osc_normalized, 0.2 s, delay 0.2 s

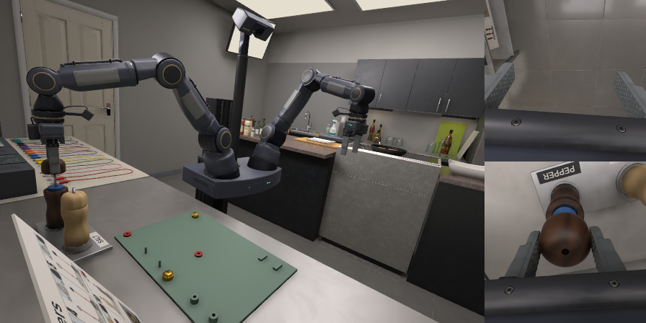R 35 -744 1059, 0 0 -100, 100 -5 0, 52. L 483 167 1139, 0 0 -100, 0 100 0, 110. Base. Camera 837 -842 1291, -67 70 -25, 70 70 11

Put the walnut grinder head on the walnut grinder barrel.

[0.000, 0.004, -0.131, 0.000, 0.000, 0.000, 0.23, 0.000, 0.000, 0.000, 0.000, 0.000, 0.000, -1.00, 0.000, 0.000, 0.000]
